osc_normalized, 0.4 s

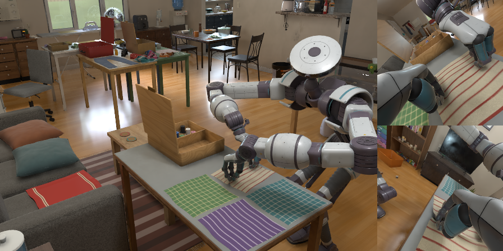R 533 9 20, -1 2 -100, -20 98 2, 0, tips 22 55 150, 30 72 154, 6 70 153. L 696 97 30, 1 -1 -100, -20 98 -1, 0, tips 21 -54 150, 29 -67 153, 6 -66 152. Base. Camera 1440 1294 915, -36 -84 -40, -91 41 -3

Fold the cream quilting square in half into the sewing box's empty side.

[0.000, 0.000, 0.000, 0.000, 0.000, 0.000, 1.00, 0.000, 0.000, 0.000, 0.000, 0.000, 0.000, 0.000, 0.000, 0.000, 0.002, 0.005, 0.039, 0.000, 0.000, 0.000, 1.00, -0.013, 0.080, 0.040, 0.000, -0.040, 0.029, 0.000, 0.000, 0.015, 0.000, 0.000, 0.000]
